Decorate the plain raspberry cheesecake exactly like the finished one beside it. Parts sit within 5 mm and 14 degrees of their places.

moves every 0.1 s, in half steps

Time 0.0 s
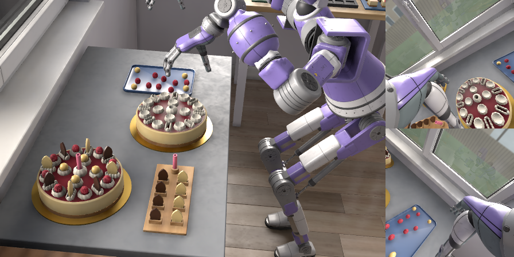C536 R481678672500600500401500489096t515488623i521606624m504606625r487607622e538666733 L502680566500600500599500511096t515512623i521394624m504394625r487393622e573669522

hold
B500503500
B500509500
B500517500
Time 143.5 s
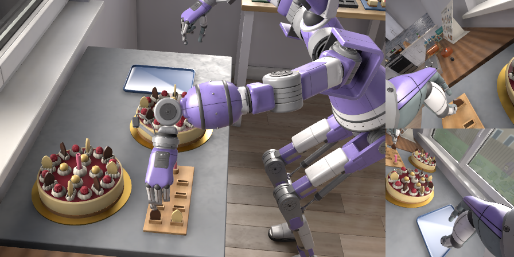C536 R506698649500600500410500456025t515519625i515575626m506543574r490540566e557665729 L485722471500600500508500600013t515473624i515433625m507457574r490460566e561664512

L500506496
hold
hold
L499516498t500499501i500503500
L499530496t500497501i500505500
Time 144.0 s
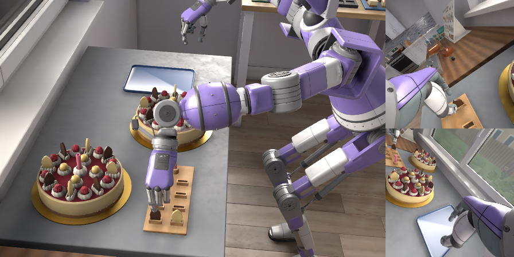C536 R506698650500600500410500456025t515519625i515575626m506543574r490540566e557665729 L485723471500600500507500600012t515473624i515434625m507457574r490460566e560665513

L499532498t500496500i500505500
L500526500t500494500i500505500
L500518500t500495500i501505500
L498510501t500495500i501505500
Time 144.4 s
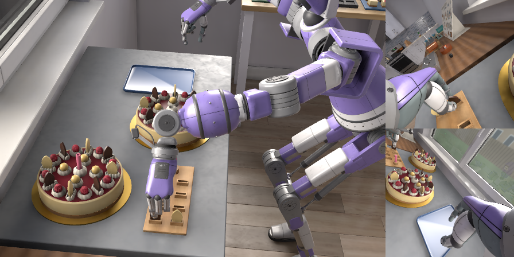C536 R506698649500600500410500456025t515519625i515575626m506543574r490540566e557665729 L485729471500600500507500600003t515467625i516440626m507457574r490460566e560668513

Lt500495500i501505500
Lt500495500i500505500
Lt500495500i500505500
Lt500498500i500503500
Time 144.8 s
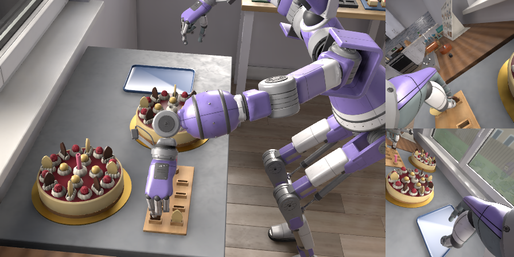C536 R506698650500600500410500456025t515519625i515575626m506543574r490540566e557665729 L484729471500600500508500600000t515462625i516445626m507457574r490460566e559668513

Lt500495498i501506498m500500499r500500499
L502498499i501506497m500500497r500500497
L502484499t501494498
L501466504i501502499m500500497r500500497
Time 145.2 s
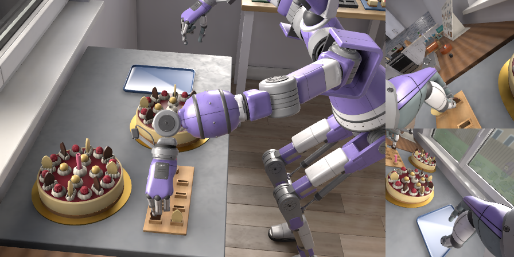C536 R506698649500600500410500456025t515519625i515575626m506543574r490540566e557665729 L485728471500600500507500600000t515464625i517449625m507457571r490460564e560668513

Re502500499 L503446525500506500500m500500497r500500497e519462488
L510438550502514499500i500501499m500500497r500499498e535450480
L517444573502518499500
L521458588500520500500
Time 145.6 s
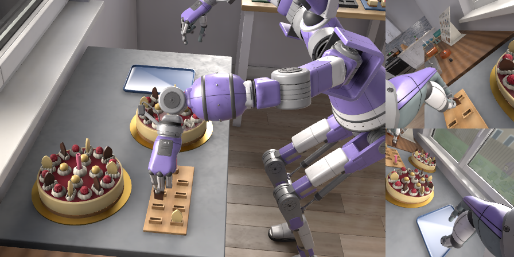C536 R506698649500600500410500456025t515519625i515575626m506543574r490540566e557664729 L487716481500600500516500599000t515464625i517448626m507457568r490459561e566659509

L522472597499522498500i500501499r500499499e533490479
L521474601501522497500
L521478601502522499500
L521482599502522499500
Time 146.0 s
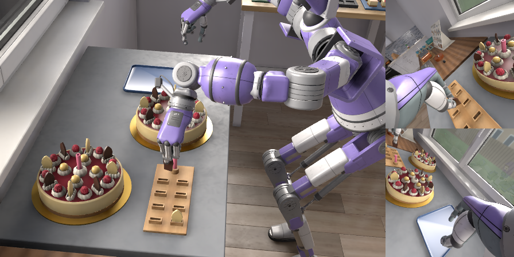C536 R506698650500600500410500456025t515519625i515575626m506543574r490540566e557664729 L491710502500600499532501595000t515464625i517448626m507457568r490458560e573656505

L522484603502522499500e501484504
L521486601502522499500e497482508
L522488603502522499500e493486509
L522492603501522497500e486486514
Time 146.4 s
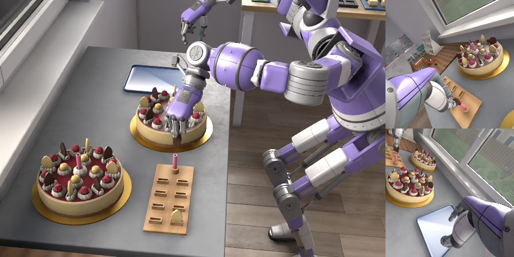C536 R506698650500600500410500456025t515519625i515575626m506543574r490540566e557664729 L496706525499600500548501588000t515464625i517448626m507457568r490458560e573653506

L521494601501522497500e481484518
L522496603502522499500e476486522
L524502602502522499500e472484528
L522508597500520500500
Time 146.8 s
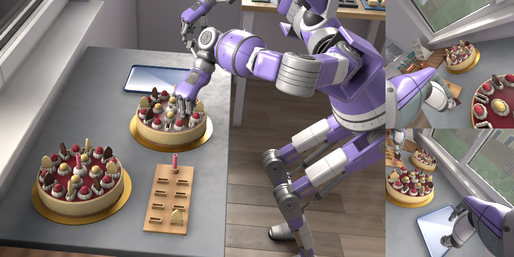C536 R506698649500600500410500456025t515519625i515575626m506543574r490540566e557664729 L501706547500600500562500579000t515464625i517448626m507457568r490458560e567650511

L516516582500518500500
L512526560502514499500
L507518529502508499500
hold
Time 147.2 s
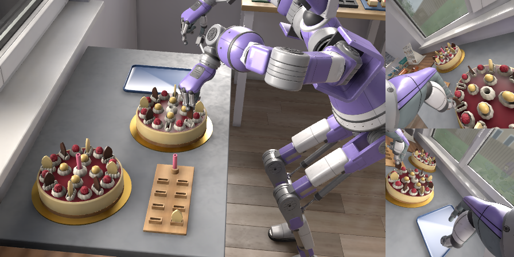C536 R506698650500600500410500456025t515519625i515575626m506543574r490540566e557664729 L504710561500600500570500572000t515464625i517448626m507457568r490458560e562650516

hold
hold
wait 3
L499500498
hold
